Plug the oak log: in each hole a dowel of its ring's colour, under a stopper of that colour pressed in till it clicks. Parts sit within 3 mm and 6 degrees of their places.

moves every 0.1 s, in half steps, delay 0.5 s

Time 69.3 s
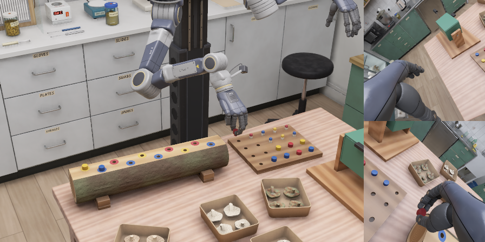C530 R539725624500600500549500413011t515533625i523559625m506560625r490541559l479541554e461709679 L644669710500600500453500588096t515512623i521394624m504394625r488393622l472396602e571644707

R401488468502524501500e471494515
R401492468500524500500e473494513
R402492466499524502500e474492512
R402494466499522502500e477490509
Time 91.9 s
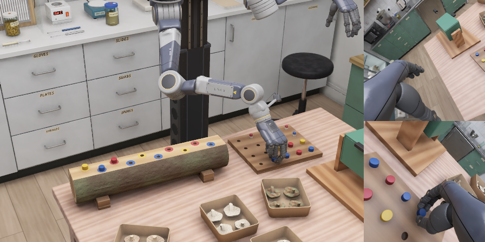C530 R579755625500600500562500422013t515531624i524557626m506561625r490540566l479539559e490709675 L645669710500600500453500588096t515512623i521394624m504394625r487393622l472396602e571644707

R471412494500502500500r500501498l500501498e484472476
R448416487500504500500r500501498e469474478
R428430480500508500500e458484488
R413444475500512500500t501506499m500496499e451492495
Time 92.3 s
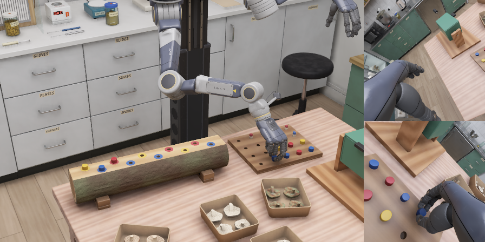C530 R579750625500600500562500422012t515533624i523559625m506561625r490540563l479539557e489708674 L645669710500600500453500588096t515512623i521394624m504394625r487393622l472396602e571644707

R406456475502514501500t501507498r499501499l500500499
R402464473502516501500i499497499m500496498r499501498
R402472473500518500500t500507498l500501498
R402478473500520500500
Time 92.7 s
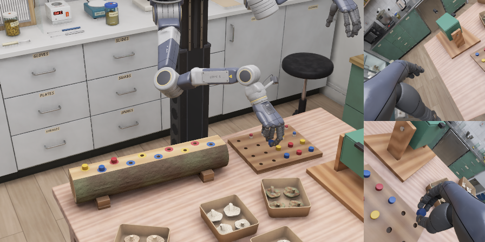C530 R571732622500600499560499420012t515533624i524559625m506561625r490541560l478540554e482703670 L645669710500600500453500588096t515512623i521394624m504394625r487393622l472396602e571644707

R400482472502520501500e451498511
R398484471502522501500e453496512
R397486472499524502500e457500516
R397490472499524502500e462502517
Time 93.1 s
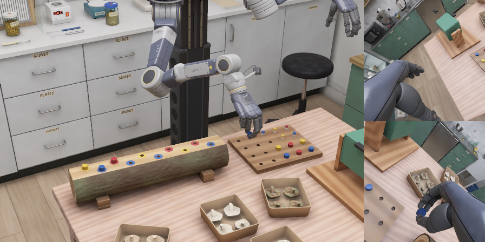C530 R549723616500600500550500414011t516533624i524559625m506560625r490542559l478541553e471704672 L644669710500600500453500588096t515512623i521394624m504394625r487393622l472396602e571644707

R400492472500522500500e464500517
R400494472500522500500e466498515
R398494471500522500500
R397496472500520500500
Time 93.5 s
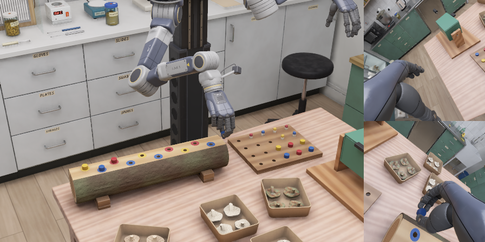C530 R527719609500600500535500406011t516533624i524559625m506561625r490542558l478541552e460705676 L644669710500600500453500588096t515512623i521394624m504394625r487393622l472396602e571644707

R399496474499518502500
R399498474500518503500
R398498471500516500500e472484508
R400498472500512500500e471482506
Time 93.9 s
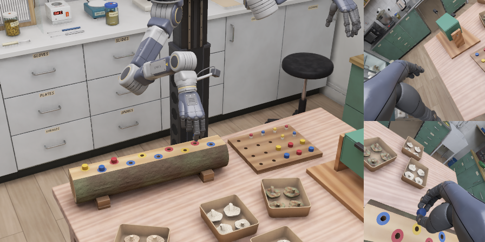C530 R504718603501600500518500402011t516533624i524559625m506561625r490542558l478541552e452705680 L644669710500600500453500588096t515512623i521394624m504394625r488393622l472396602e571644707

R406496475499508502500e476484503
R419496478499504502500e482484503
R439496485t499506498r500500499
R460498492
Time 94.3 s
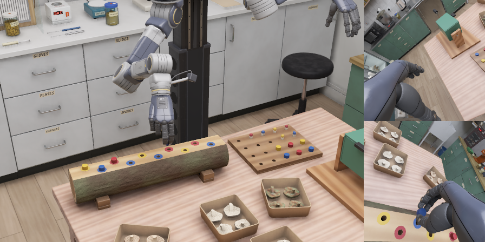C530 R481718596500600500504500400011t516533624i524559625m506561625r490542558l478541552e446703683 L644669710500600500453500588096t515512623i521394624m504394625r487393622l472396602e571644707

R481500497
R496500502
R502502504
R502500504500502500500
